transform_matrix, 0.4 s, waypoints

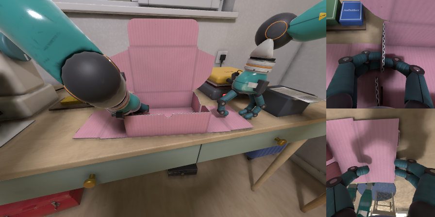R 495 -239 774, -3 10 -99, 7 -99 -10, 52, tips 0 -32 130, 12 35 133, -12 38 133. L 516 108 775, 70 3 -71, 6 -100 2, 0, tips 0 9 128, 12 -6 130, -12 -6 131. Base. Head 0 31. Camera 191 -1 988, 85 0 -52, 0 -100 0
right matrix: 0.997 0.074 -0.027 0.495 0.077 -0.992 0.098 -0.239 -0.019 -0.100 -0.995 0.774; gripper: 0.052; thumb: 0.000 -0.032 0.130; index: 0.012 0.035 0.133; middle: -0.012 0.038 0.133
left matrix: 0.708 0.061 0.704 0.516 0.055 -0.998 0.032 0.108 0.704 0.016 -0.710 0.775; gripper: 0.000; thumb: 0.000 0.009 0.128; index: 0.012 -0.006 0.130; middle: -0.012 -0.006 0.131
base: 0.000 0.000 0.000
head: 0.002 0.548

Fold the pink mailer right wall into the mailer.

right matrix: 0.997 0.076 -0.028 0.495 0.079 -0.991 0.109 -0.218 -0.019 -0.111 -0.994 0.804; gripper: 0.034; thumb: 0.000 -0.033 0.130; index: 0.012 0.028 0.130; middle: -0.012 0.021 0.128
left matrix: 0.691 0.063 0.720 0.519 0.048 -0.998 0.041 0.110 0.721 0.007 -0.693 0.766; gripper: 0.001; thumb: 0.000 -0.005 0.119; index: 0.012 0.008 0.122; middle: -0.012 0.008 0.122
